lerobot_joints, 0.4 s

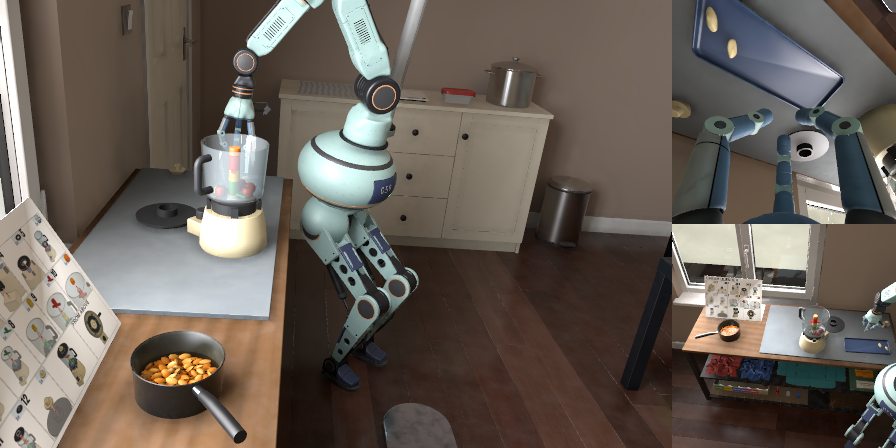R joints 125 29 120 20 33 -92, -281 -378 174, -3 -11 -99, 65 -76 6, 31, tips 0 -24 146, 21 12 146, -21 12 147. Torso joints 206. Base. Camera 931 -1665 694, -50 77 -39, 82 57 9
{"j1.pos": 125.1, "j2.pos": 28.8, "j3.pos": 119.6, "j4.pos": 19.9, "j5.pos": 32.5, "j6.pos": -91.7, "grip.pos": 22, "thumb_x.pos": 0.0, "thumb_y.pos": -23.6, "thumb_z.pos": 146.4, "index_x.pos": 20.6, "index_y.pos": 12.1, "index_z.pos": 146.5, "middle_x.pos": -20.6, "middle_y.pos": 11.9, "middle_z.pos": 146.5, "t1.pos": 206.5, "forward.pos": 0.0, "left.pos": 0.0, "turn_left.pos": 0.0}

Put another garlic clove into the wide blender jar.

{"j1.pos": 134.2, "j2.pos": 36.7, "j3.pos": 121.9, "j4.pos": 20.0, "j5.pos": 27.0, "j6.pos": -107.7, "grip.pos": 22, "thumb_x.pos": 0.0, "thumb_y.pos": -23.5, "thumb_z.pos": 146.4, "index_x.pos": 20.0, "index_y.pos": 11.5, "index_z.pos": 146.6, "middle_x.pos": -20.6, "middle_y.pos": 12.0, "middle_z.pos": 146.5, "t1.pos": 206.5, "forward.pos": 0.0, "left.pos": 0.0, "turn_left.pos": 0.0}
